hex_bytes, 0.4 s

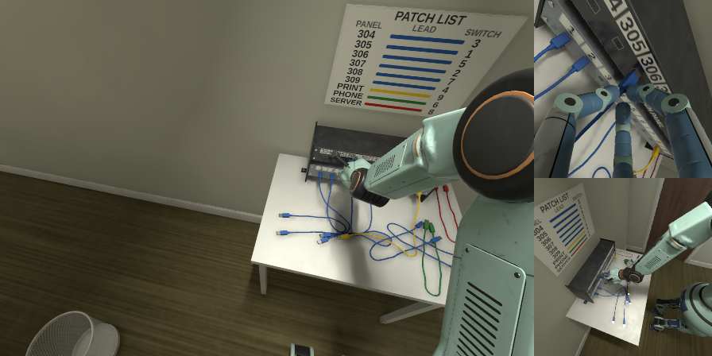R 283 585 498, 18 63 75, 93 -37 8, 11, tips 0 -13 147, 11 6 147, -12 7 147. Base. Camera 758, 0 79 62, 100 0 0

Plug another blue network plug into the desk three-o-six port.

84281B858800800800FFF8008817C07667A47A08937AB7A5800800800
